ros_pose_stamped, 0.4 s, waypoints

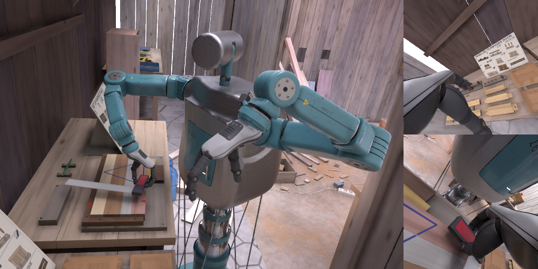R 309 -106 105, 17 5 -98, -79 60 -10, 30, tips 15 23 124, 19 68 125, 4 68 125. L 387 435 445, 0 0 -100, -100 0 0, 96, tips 15 12 123, 21 -106 124, 4 -106 125. Base. Camera 726 848 788, -53 -74 -41, -83 54 9
right_pose: {position: {x: 0.3085, y: -0.1059, z: 0.1055}, orientation: {x: -0.445, y: 0.891, z: -0.014, w: 0.089}}
right_gripper: {position: 0.0299}
right_thumb: {thumb_x: 0.0150, thumb_y: 0.0235, thumb_z: 0.1242}
right_index: {index_x: 0.0190, index_y: 0.0685, index_z: 0.1251}
right_middle: {middle_x: 0.0040, middle_y: 0.0684, middle_z: 0.1250}
left_pose: {position: {x: 0.3869, y: 0.4349, z: 0.4450}, orientation: {x: 0.707, y: -0.707, z: 0.000, w: 0.001}}
left_gripper: {position: 0.0960}
left_thumb: {thumb_x: 0.0151, thumb_y: 0.0120, thumb_z: 0.1231}
left_index: {index_x: 0.0212, index_y: -0.1056, index_z: 0.1242}
left_middle: {middle_x: 0.0041, middle_y: -0.1062, middle_z: 0.1253}
base: {forward: 0.0000, left: 0.0000, turn_left: 0.000}

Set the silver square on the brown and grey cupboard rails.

right_pose: {position: {x: 0.2618, y: -0.1100, z: 0.0856}, orientation: {x: -0.539, y: 0.838, z: -0.008, w: 0.087}}
right_gripper: {position: 0.0155}
right_thumb: {thumb_x: 0.0170, thumb_y: 0.0584, thumb_z: 0.1103}
right_index: {index_x: 0.0196, index_y: 0.0437, index_z: 0.1163}
right_middle: {middle_x: 0.0049, middle_y: 0.0573, middle_z: 0.1206}
left_pose: {position: {x: 0.3871, y: 0.4350, z: 0.4447}, orientation: {x: 0.707, y: -0.707, z: 0.000, w: 0.000}}
base: {forward: 0.0000, left: -0.0001, turn_left: 0.000}
